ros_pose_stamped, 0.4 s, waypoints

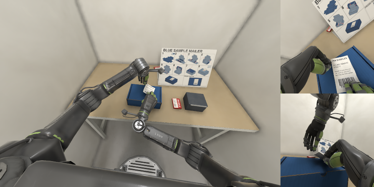R 511 6 111, 91 -2 -41, 36 -43 83, 0, tips 15 40 123, 21 51 125, 4 50 125, -12 47 121, -28 49 109. L 599 33 131, -1 0 -100, -100 4 1, 0, tips 14 -39 123, 21 -49 125, 4 -50 125, -13 -51 122, -28 -53 109. Base. Head 7 49. Camera 101 10 583, 65 8 -75, 12 -99 0
right_pose: {position: {x: 0.5112, y: 0.0058, z: 0.1107}, orientation: {x: 0.713, y: 0.444, z: 0.455, w: 0.296}}
right_gripper: {position: 0.0000}
right_thumb: {thumb_x: 0.0153, thumb_y: 0.0396, thumb_z: 0.1233}
right_index: {index_x: 0.0207, index_y: 0.0507, index_z: 0.1253}
right_middle: {middle_x: 0.0043, middle_y: 0.0504, middle_z: 0.1248}
right_ring: {ring_x: -0.0119, ring_y: 0.0467, ring_z: 0.1211}
right_little: {little_x: -0.0277, little_y: 0.0488, little_z: 0.1092}
left_pose: {position: {x: 0.5986, y: 0.0326, z: 0.1314}, orientation: {x: 0.692, y: -0.722, z: -0.001, w: 0.003}}
left_gripper: {position: 0.0000}
left_thumb: {thumb_x: 0.0137, thumb_y: -0.0393, thumb_z: 0.1235}
left_index: {index_x: 0.0211, index_y: -0.0486, index_z: 0.1250}
left_middle: {middle_x: 0.0044, middle_y: -0.0497, middle_z: 0.1248}
left_ring: {ring_x: -0.0125, ring_y: -0.0507, ring_z: 0.1218}
left_little: {little_x: -0.0277, little_y: -0.0531, little_z: 0.1095}
base: {forward: 0.0000, left: 0.0000, turn_left: 0.000}
head: {pan: 0.117, tilt: 0.850}

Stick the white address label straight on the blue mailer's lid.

right_pose: {position: {x: 0.5112, y: 0.0049, z: 0.1106}, orientation: {x: 0.713, y: 0.444, z: 0.455, w: 0.296}}
right_gripper: {position: 0.0006}
right_thumb: {thumb_x: 0.0161, thumb_y: 0.0499, thumb_z: 0.1195}
right_index: {index_x: 0.0201, index_y: 0.0436, index_z: 0.1225}
right_middle: {middle_x: 0.0044, middle_y: 0.0463, middle_z: 0.1233}
right_ring: {ring_x: -0.0119, ring_y: 0.0447, ring_z: 0.1200}
right_little: {little_x: -0.0277, little_y: 0.0487, little_z: 0.1092}
left_pose: {position: {x: 0.6004, y: 0.0016, z: 0.0952}, orientation: {x: 0.692, y: -0.722, z: -0.002, w: 0.002}}
left_thumb: {thumb_x: 0.0141, thumb_y: -0.0428, thumb_z: 0.1224}
left_index: {index_x: 0.0212, index_y: -0.0501, index_z: 0.1252}
left_middle: {middle_x: 0.0044, middle_y: -0.0495, middle_z: 0.1247}
left_ring: {ring_x: -0.0126, ring_y: -0.0506, ring_z: 0.1218}
left_little: {little_x: -0.0277, little_y: -0.0530, little_z: 0.1095}
base: {forward: 0.0000, left: -0.0001, turn_left: 0.000}
